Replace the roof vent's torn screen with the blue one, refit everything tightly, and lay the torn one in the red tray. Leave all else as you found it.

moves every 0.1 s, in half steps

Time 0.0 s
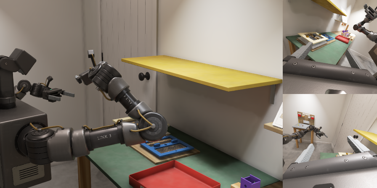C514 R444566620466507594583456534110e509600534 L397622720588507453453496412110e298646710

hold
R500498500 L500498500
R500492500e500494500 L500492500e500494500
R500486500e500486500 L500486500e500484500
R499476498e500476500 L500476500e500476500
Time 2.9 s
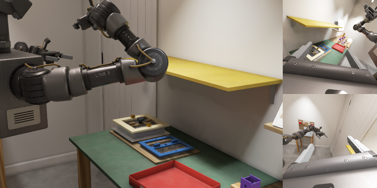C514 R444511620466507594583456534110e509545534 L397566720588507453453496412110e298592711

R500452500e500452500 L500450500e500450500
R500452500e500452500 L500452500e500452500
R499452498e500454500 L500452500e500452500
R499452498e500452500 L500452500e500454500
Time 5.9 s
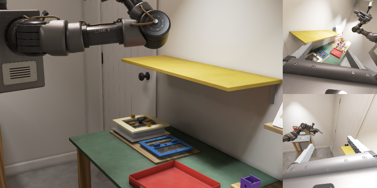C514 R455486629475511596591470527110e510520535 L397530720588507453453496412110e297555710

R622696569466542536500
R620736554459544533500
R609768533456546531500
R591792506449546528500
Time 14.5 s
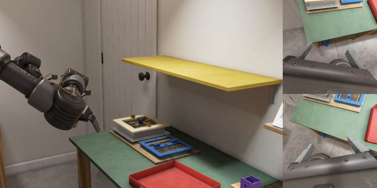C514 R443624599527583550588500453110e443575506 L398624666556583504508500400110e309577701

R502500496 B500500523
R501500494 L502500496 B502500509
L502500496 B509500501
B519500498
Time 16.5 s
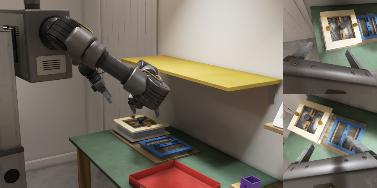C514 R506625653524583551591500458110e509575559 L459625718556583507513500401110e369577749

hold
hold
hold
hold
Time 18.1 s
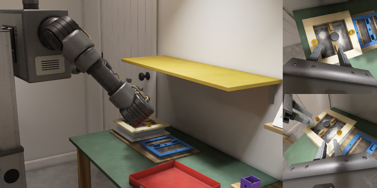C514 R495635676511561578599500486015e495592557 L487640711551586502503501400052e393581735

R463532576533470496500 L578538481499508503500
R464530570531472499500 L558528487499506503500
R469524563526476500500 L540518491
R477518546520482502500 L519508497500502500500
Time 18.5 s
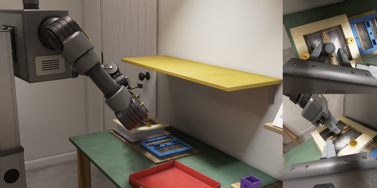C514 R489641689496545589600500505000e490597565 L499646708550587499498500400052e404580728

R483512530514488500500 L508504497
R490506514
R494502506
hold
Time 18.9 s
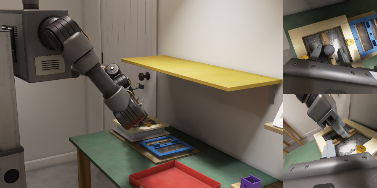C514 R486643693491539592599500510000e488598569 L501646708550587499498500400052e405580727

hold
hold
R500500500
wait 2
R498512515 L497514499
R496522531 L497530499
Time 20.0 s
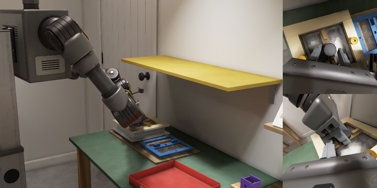C514 R486648700491539592599500510000e485600578 L500652708550587499498500400052e405582726

R500512500
R500506500
L500500500
hold
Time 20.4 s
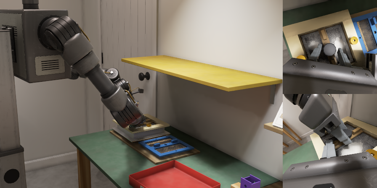C514 R485650701491538592599500510000e484600579 L500652708550587499498500400052e405582726

hold
hold
hold
L500500500500500500460
L500500500500500500460
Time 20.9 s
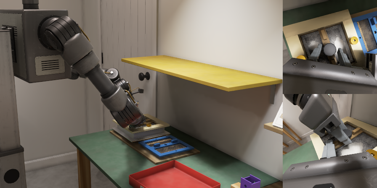C514 R486650701491538592600500510000e484600579 L500652708550587499498500400045e405582726

L501500502500500500460
L502500499500500500461
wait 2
R501506497
R501508497
R501510497
R499512498
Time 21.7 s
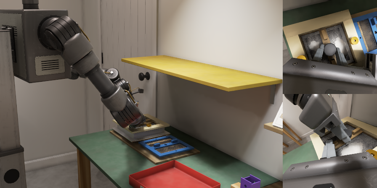C514 R486650701491538592600499510000e484600579 L500652708550587499498500400038e405582726

R499514498
L502496499
L502494499
L502490499
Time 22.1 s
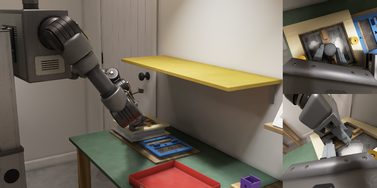C514 R486650702491537592599499510000e484600579 L500652708550587499498500400038e405582726

L502486499
L502484499
L502480499
L502476499
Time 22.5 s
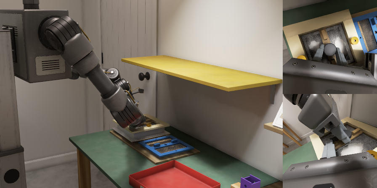C514 R486650702491537592599500510000e484600579 L500652708549587499498500400038e405582726

L502472499
L502468499
L497484499
L498496501
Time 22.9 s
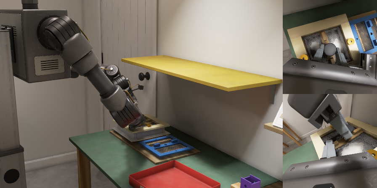C514 R485650701491537592599499510000e484600579 L500647708550586499498500400038e405580727

R502512499 L499496503
R501508497 L499494503
R500500496
R500494496
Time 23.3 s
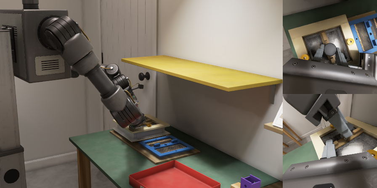C514 R485650701491538592600500510000e484600579 L500646708550587499498500400038e405580728

R500490500
R501490502 L500500500
hold
hold
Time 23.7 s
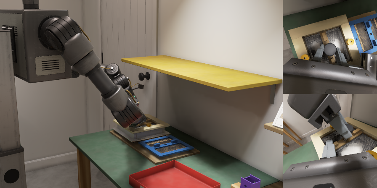C514 R486649701491539592600500510000e485600578 L500646708550587499498500400038e405580728

hold
R500500500500498500540 L478500502
R501500497500500500540 L453500504500498500500
R504496491496506500540 L420500508500496500500
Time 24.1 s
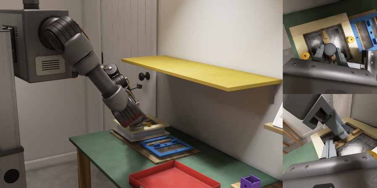C514 R486649701491539592599500510008e485600578 L496646708550587500499500400038e401581730

R505492482488512500536 L404500509500496500500
R513486473480520498500 L389500512500494500500e403524538
R518484465476526499500 L384500512500494500500e397522535
R521486463474530500500 L384502512498494501500
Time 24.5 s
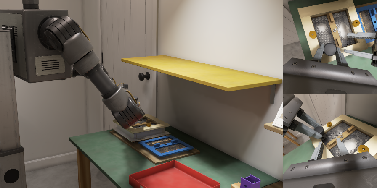C514 R488646697501549587600500499044e486600574 L477646710550586502502500400038e384585737

R528490466473532503500 L384504512498494501500
R533494474473532503500 L386514511500494500500
R540496481473532506500 L395528510500492500500
R545502488471532507500 L418552509500492500500
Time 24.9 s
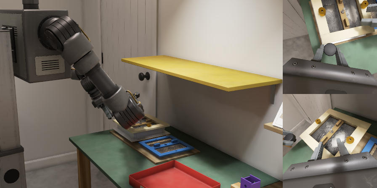C514 R493645691515562577598500481044e487599573 L458647712550587503506500400038e364586742

R550506492472532508500 L449574506500494500500
R552508495473532510500 L476586503500494500500
R553508497474530512500e492494555 L492582503
R551508498476528511500 L500564500500496500500
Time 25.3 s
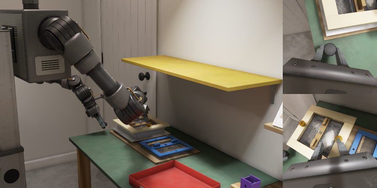C514 R502646690526575560592500460044e488597582 L448661713549587505511500401038e355591738

R541508497480524510500 L500546500
R529506498485520507500 L499530498
R518502498490514506500 L500524500
R511500498
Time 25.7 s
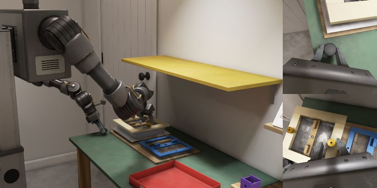C514 R510647690529584546584500446044e486596590 L448670713549587506512500401038e355593735

L502506499
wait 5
L500500500500500500500
hold
hold
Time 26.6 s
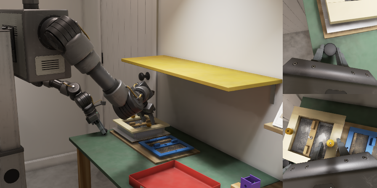C514 R511647689529584545584500446044e486596591 L448671713550586506512500401038e355593735

hold
L500500500500500500516
hold
hold
hold
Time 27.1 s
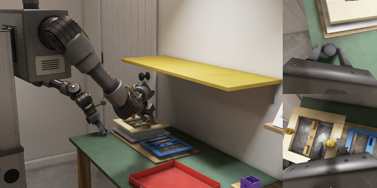C514 R511647689529584545584500446044e486596591 L448671713550586506512500401054e355593735

L500496500
R500500500 L499488498
L499478498501500502500
L499470498
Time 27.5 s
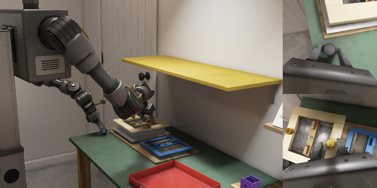C514 R511647689529584545584500446044e486596591 L448669713550587506512500401054e355593736

L500460500500498500500
L501448502500496500500
L508434505499492498500
L525416510501486497500
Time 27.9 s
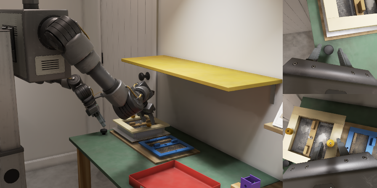C514 R510647689529584545584500446044e486596591 L449659714550587507514500401054e355590739

L550416518501482497500
L584440527501482497500
L608470535500482500500
L620492540500482500500
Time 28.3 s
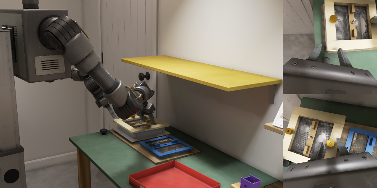C514 R510647689529584545584500446044e486596591 L465647719550586514527500404054e369588739

L620496540501482497500
L608502535501486497500
L590500530501488497500
L564500523502490499500
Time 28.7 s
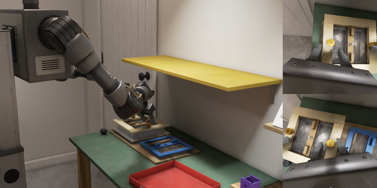C514 R511647689529584545584500446044e486596591 L485647726549585519536500407054e387586734

L542500514
L520500506
L507500503
hold
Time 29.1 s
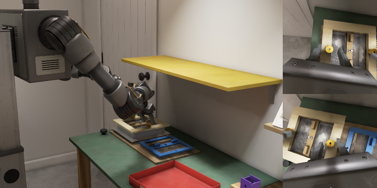C514 R511647689529584545584500446044e486596591 L489647727549585520538500407054e392585733

hold
hold
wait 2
Le495512492
L500498500e487530475
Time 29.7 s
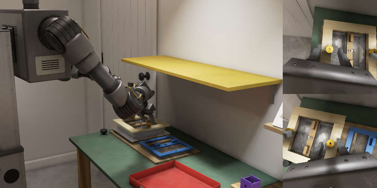C514 R511648689529584545584500446044e486596591 L489648727549585520538500407054e391585732

Le481546460
Le480552451
Le483550447
Le485548443
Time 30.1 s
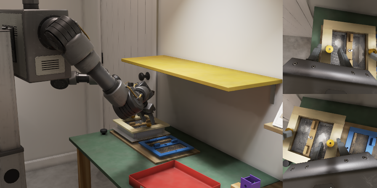C514 R511647689529584545584500446044e486596591 L489647727549585520538500407054e388594724

Le487544442
Le488540441
Le492534446
hold
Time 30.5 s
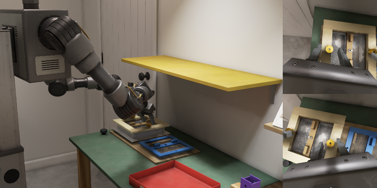C514 R511647689529584545584500446044e486596591 L489647727549585520538500407054e387602712

L500500500
hold
hold
R503502501493504504496 L500502500497498507486
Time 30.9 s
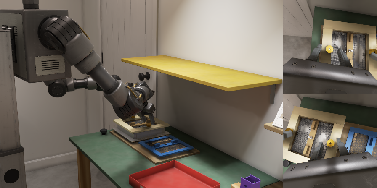C514 R511648689529585545584500446044e486596591 L489648727549585520538500407054e387603711

R502504499488510508500 L500504500495498515500
R502504499481514512500 L502506499490498525500
R501508497477518517500 L501510502487498532500
R502506499475520521500 L500510500485498536500
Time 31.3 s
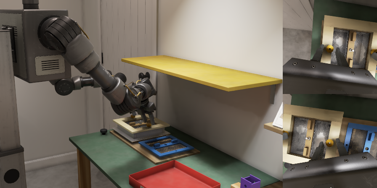C514 R511649689525592531578500437040e484595599 L489649728534593515539500408040e396600708

R500508500473522522500 L499510498484498539500
R497508499473522522500 L498508497484496539500e580446487
R497506499475522523500 L498506497483496537500
R496506498477522524500 L496506498486498530500
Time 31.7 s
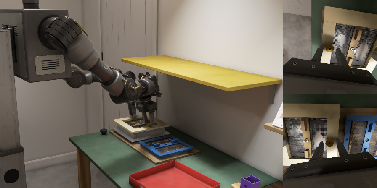C514 R511650689515598515570500428040e481588614 L488651727512599506541500409040e411590706

R496504498479522523500 L497504499490500525500
R496504498482518521500 L499510498494500516500
R496504498486514516500 L500512500
R497508499492508510500
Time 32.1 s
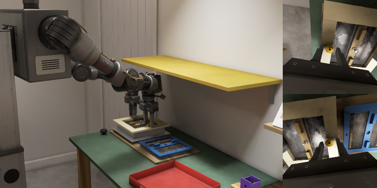C514 R510651689501600501560500420040e482577624 L488653727500600500541500409040e418582708

R498512501 L500504500500500500500
hold
R502506499500500500500
hold
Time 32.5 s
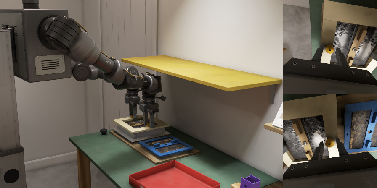C514 R510653689500600500559500419040e482575626 L488653727500600500541500409040e419581708

hold
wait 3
L500500500500500500460
hold
hold
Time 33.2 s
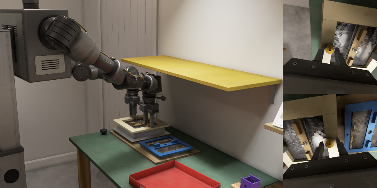C514 R510653689500600500559500419040e482575626 L488653727500600500541500409027e419581708

hold
hold
hold
R500500500500522500500e493512497 L500498500500476500500
R500500500500562500500 L500498500500436500500
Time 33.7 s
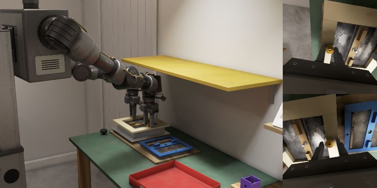C514 R510653689500600500556500417040e482576626 L488653727500600500544500410026e419582707

R498500501500594500500 L500498500500402500500
R497500499500608500500 L500498500500390500500
R497498499500610500500 L500498500500386500500
R499500498500610500500 L500498500500388500500
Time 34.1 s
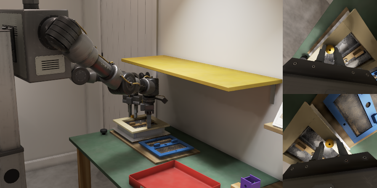C514 R510653689500600500493500400040e478582624 L488653727500600500591500458026e417586703

R500500500499612498500 L500498500500386500500
R500500500499610498500 L499498498500388500500
R498500501500610500500 L499498498500388500500
R497500499500610500500 L499498498500386500500
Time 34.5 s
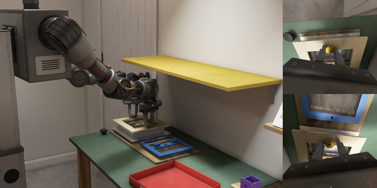C514 R510653689500600500428500430040e473587623 L488653727500600500595500531026e417588699

R499500498500612500500 L499498498500386500500
R499498498499610498500 L499498498500388500500e515492479
R500498500499588498500 L499498498500388500500
R498498501499548498500 L501498497500386500500
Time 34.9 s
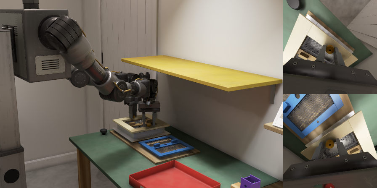C514 R510653689500600500400500493040e469588624 L488653727500600500549500587026e419587695

L502498499500386500500
R500500500 L502498499500388500500
L501498497500410500500
L501498497500450500500
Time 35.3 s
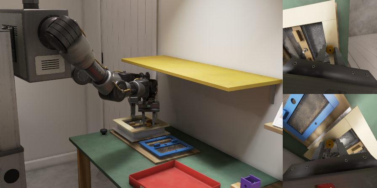C514 R510653689500600500400500500040e468588624 L488653727500600500485500599026e423584693

hold
hold
hold
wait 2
R501498497
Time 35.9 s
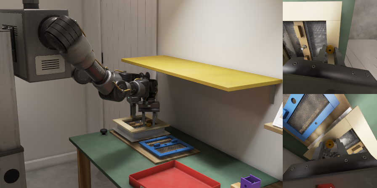C514 R510653689500600500400500500040e469588624 L488653727500600500472500596026e423583693

hold
hold
hold
R499500498500500500460 L501500497500500500515
hold
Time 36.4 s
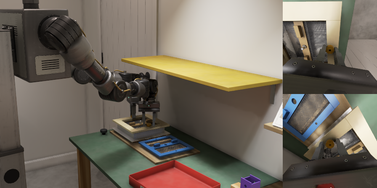C514 R510653689500600500400500500040e469588624 L488653727500600500471500596027e424583693

hold
hold
hold
hold
